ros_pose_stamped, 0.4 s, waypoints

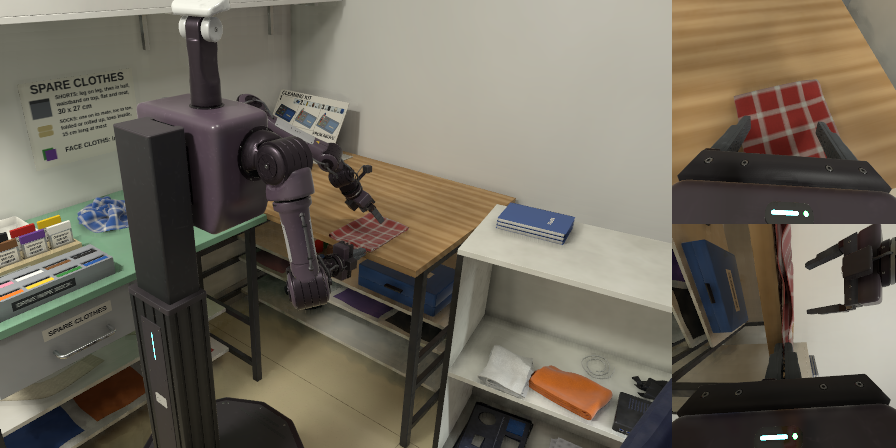R 527 -126 801, 100 -4 -9, 9 0 100, 2. L 684 -53 860, 58 -21 -79, -34 -94 0, 94. Base. Camera -770 -1034 1661, 71 55 -43, 62 -78 2
right_pose: {position: {x: 0.5273, y: -0.1259, z: 0.8010}, orientation: {x: 0.529, y: 0.514, z: 0.467, w: 0.488}}
right_gripper: {position: 0.0018}
left_pose: {position: {x: 0.6845, y: -0.0528, z: 0.8599}, orientation: {x: 0.931, y: -0.164, z: 0.322, w: 0.057}}
left_gripper: {position: 0.0944}
base: {forward: 0.0000, left: 0.0000, turn_left: 0.000}

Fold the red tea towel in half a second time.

right_pose: {position: {x: 0.5272, y: -0.1257, z: 0.8117}, orientation: {x: 0.529, y: 0.514, z: 0.467, w: 0.488}}
right_gripper: {position: 0.0000}
base: {forward: 0.0001, left: 0.0000, turn_left: 0.000}
